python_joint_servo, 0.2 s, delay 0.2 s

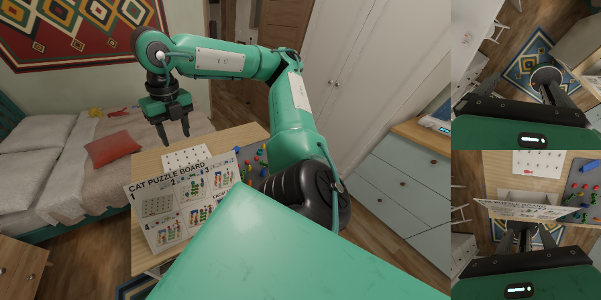R joints 119 62 -90 127 -64 101 -98, 410 -265 430, 1 1 -100, -25 -97 -1, 54. L joints 141 67 -125 99 110 -100 28, 519 461 447, 0 0 -100, 0 -100 0, 110. Torso joints 737. Base. Head -55 43. Camera 102 -67 696, 42 -60 -68, -82 -57 0
right.servo_j([2.072, 1.084, -1.579, 2.219, -1.125, 1.757, -1.715])
right.gripper.move(0.054)
left.servo_j([2.467, 1.176, -2.185, 1.731, 1.918, -1.748, 0.483])
left.gripper.move(0.110)
torso.move(0.737)
base.move(0.000, 0.000, 0.000)
head.move(-0.961, 0.751)

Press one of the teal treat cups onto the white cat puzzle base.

right.servo_j([2.028, 1.434, -1.570, 2.366, -1.198, 1.828, -1.763])
